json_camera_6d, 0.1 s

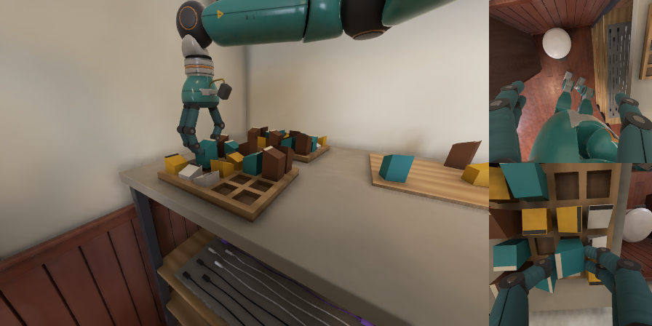R -94 -43 395, 0 94 34, -57 27 -77, 33, tips 0 -25 145, 12 25 147, -12 25 147. L -236 -90 -16, -1 94 35, 71 -24 66, 126, tips 0 75 145, 12 -74 147, -12 -74 147. Base. Head -26 20. Camera 976, 0 -94 -34
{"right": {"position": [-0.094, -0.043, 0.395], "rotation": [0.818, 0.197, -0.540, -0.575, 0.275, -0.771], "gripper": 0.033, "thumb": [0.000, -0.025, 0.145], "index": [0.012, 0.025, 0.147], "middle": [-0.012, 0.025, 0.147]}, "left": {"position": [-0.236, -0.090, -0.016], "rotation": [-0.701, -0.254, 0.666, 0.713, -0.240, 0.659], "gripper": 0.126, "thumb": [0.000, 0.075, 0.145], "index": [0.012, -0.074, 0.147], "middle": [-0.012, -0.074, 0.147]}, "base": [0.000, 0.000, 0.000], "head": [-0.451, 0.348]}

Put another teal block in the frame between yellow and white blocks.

{"right": {"position": [-0.093, -0.040, 0.396], "rotation": [0.813, 0.199, -0.547, -0.582, 0.273, -0.766], "gripper": 0.019, "thumb": [0.000, -0.016, 0.143], "index": [0.012, 0.017, 0.145], "middle": [-0.012, 0.017, 0.145]}, "left": {"position": [-0.235, -0.089, -0.017], "rotation": [-0.701, -0.254, 0.666, 0.713, -0.240, 0.659], "gripper": 0.126, "thumb": [0.000, 0.075, 0.145], "index": [0.012, -0.074, 0.147], "middle": [-0.012, -0.074, 0.147]}, "base": [0.000, 0.000, 0.000], "head": [-0.451, 0.348]}
